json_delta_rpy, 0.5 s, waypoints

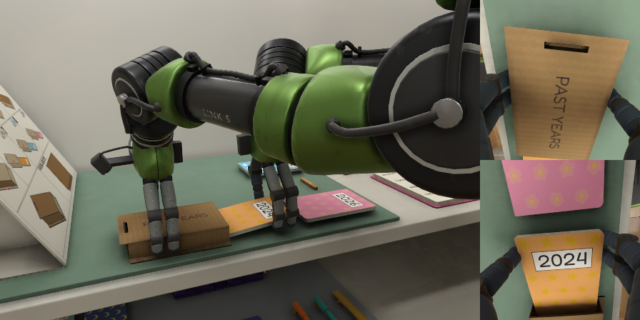R 475 150 33, -1 -8 -100, -99 13 0, 83, tips 0 -50 145, 12 51 147, -12 50 147. L 500 335 28, 0 0 -100, 99 -13 0, 93, tips 0 55 145, 12 -55 146, -12 -55 147. Base. Camera -37 465 300, 85 -43 -29, -46 -89 -2

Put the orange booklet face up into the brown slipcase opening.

{"right": {"position": {"x": 9.1, "y": 63.2, "z": -10.6}, "rotation": {"roll": 3.9, "pitch": -0.6, "yaw": -0.1}, "grip": 0.54, "thumb": {"thumb_x": 0.0, "thumb_y": 14.0, "thumb_z": 0.0}, "index": {"index_x": 0.0, "index_y": -13.0, "index_z": 0.0}, "middle": {"middle_x": 0.0, "middle_y": -13.0, "middle_z": 0.0}}, "left": {"position": {"x": 0.1, "y": 0.0, "z": -0.7}, "rotation": {"roll": 0.0, "pitch": -0.2, "yaw": 0.0}, "grip": 0.62, "thumb": {"thumb_x": 0.0, "thumb_y": -12.4, "thumb_z": 0.6}, "index": {"index_x": 0.0, "index_y": 10.6, "index_z": 0.5}, "middle": {"middle_x": 0.0, "middle_y": 10.8, "middle_z": 1.0}}, "base": {"forward": 0.1, "left": -0.1, "turn_left": 0.0}}
